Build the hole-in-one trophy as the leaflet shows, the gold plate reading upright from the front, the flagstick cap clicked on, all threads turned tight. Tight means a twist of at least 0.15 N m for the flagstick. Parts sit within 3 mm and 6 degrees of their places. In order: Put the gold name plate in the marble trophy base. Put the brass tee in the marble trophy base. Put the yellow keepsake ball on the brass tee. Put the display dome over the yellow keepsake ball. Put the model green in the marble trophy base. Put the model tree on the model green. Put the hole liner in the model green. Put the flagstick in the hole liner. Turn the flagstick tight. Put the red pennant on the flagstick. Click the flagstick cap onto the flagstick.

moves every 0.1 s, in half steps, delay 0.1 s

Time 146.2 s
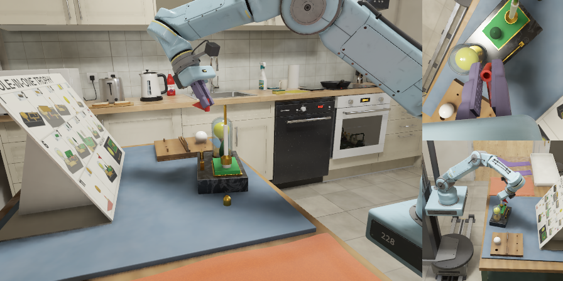C515 R499519404537587467435499424012e548470380

R521472464500568500500e530464457
R521472464500568500500e531466449
R520476467500562500500e530470447
R518480471500556500500e527474449
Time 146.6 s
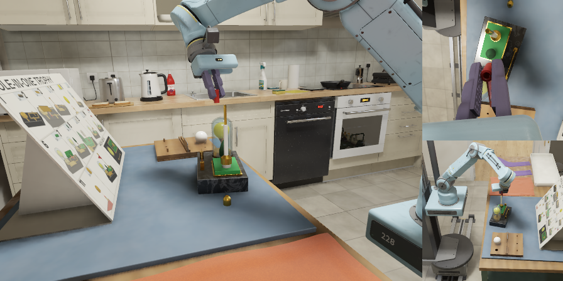C515 R503514397520587454409499459012e555463369

R513490478500542500500e518484461
R508500487500526500500e509494476
R502504496e502500489
hold
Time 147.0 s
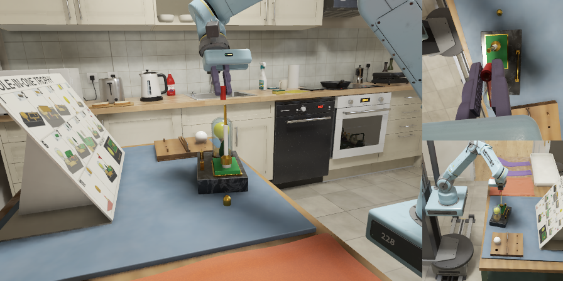C515 R505514394510587451402499480012e558460363

R500500500500500500500
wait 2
R502500496
R501502492503500500500
R502500489
